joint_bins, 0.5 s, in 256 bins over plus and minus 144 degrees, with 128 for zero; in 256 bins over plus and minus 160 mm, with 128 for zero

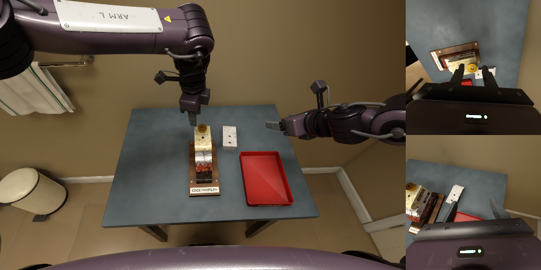R joints 35 89 -40 131 -42 -19 -76, 498 -267 203, 67 23 -71, 32 -95 0, 78. L joints 115 8 -116 82 -69 25 -122, 528 5 202, 4 -2 -100, 96 -27 5, 42. Torso joints 831. Base. Head -2 53. Camera 131 -5 634, 60 -2 -80, -4 -100 0

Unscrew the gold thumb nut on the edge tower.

128 128 128 128 128 128 128 181 127 122 126 120 128 132 122 97 128 128 128 128 128 128
